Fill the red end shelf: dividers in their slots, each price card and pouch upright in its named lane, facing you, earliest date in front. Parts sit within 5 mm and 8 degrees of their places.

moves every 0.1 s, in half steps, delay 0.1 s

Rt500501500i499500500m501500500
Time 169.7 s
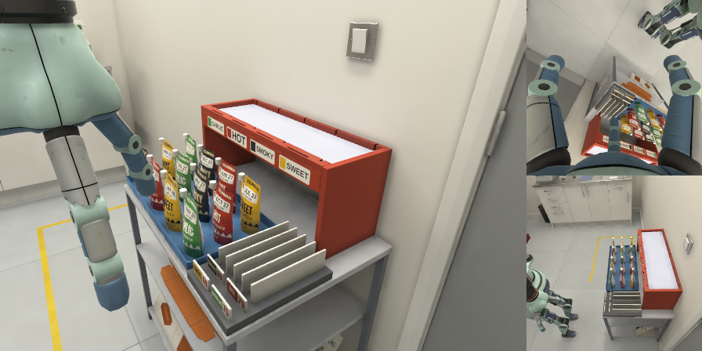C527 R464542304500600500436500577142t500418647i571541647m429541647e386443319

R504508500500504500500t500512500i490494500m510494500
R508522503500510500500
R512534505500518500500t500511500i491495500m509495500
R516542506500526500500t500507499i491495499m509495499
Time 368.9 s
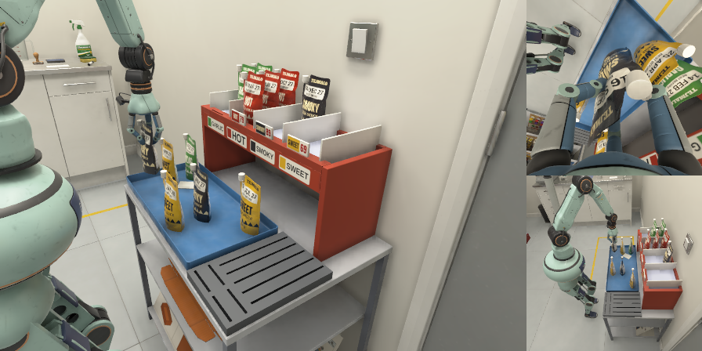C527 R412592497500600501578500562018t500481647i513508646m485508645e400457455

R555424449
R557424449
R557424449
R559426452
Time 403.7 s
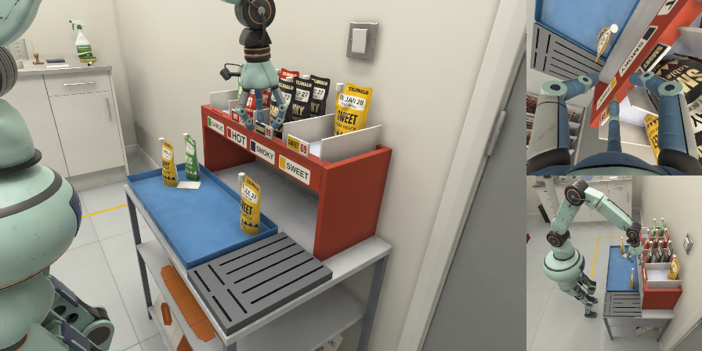C527 R500566450507600506580491559052t500466646i529516647m470517647e429454421

R481604508495502508500
R487598505495502506500
R492582503496502504500
R498554502
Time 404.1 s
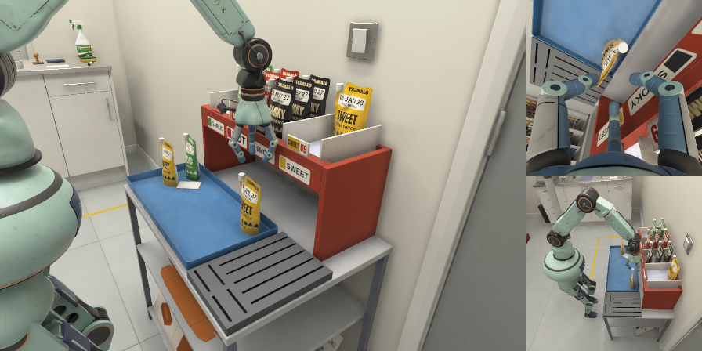C527 R495589452501600501582499558052t500466646i529516647m470517647e438464427

R500528500
R500510498
hold
R500500500500500502500
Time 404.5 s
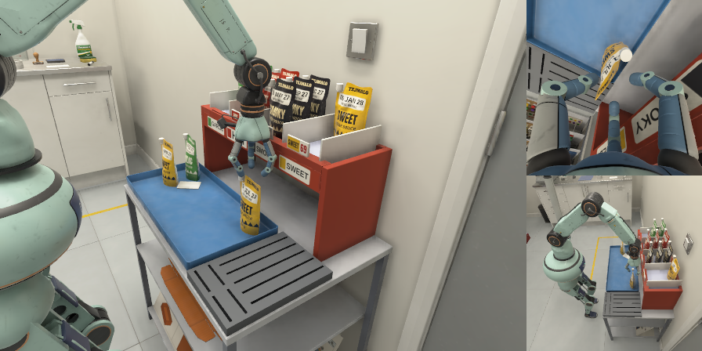C527 R495597452500600500582500557052t500466646i529516647m470517647e442469429

hold
hold
R500514498500502500500
R498530498500504498500
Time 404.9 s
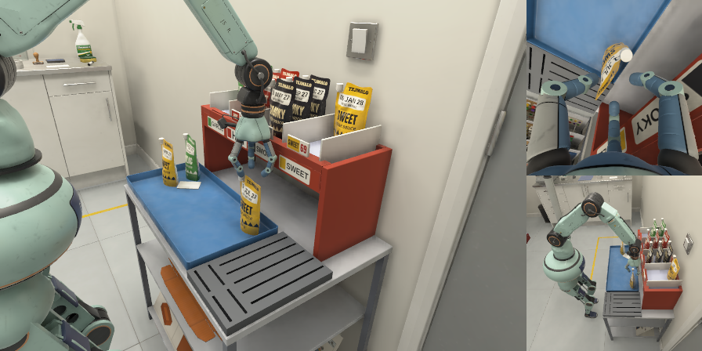C527 R495597452500600500582501557052t500466646i529516647m470517647e442469429

R500546498
R500554500
R500558500
R500556500
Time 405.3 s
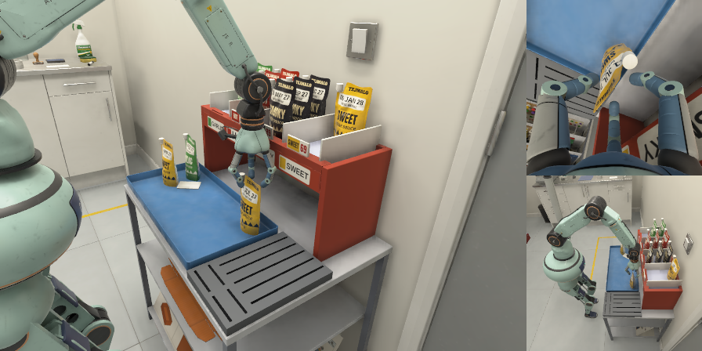C527 R495607451500600500583500556052t500466646i529516647m470517647e446475430

R500548500
R500534500
R500518500
hold
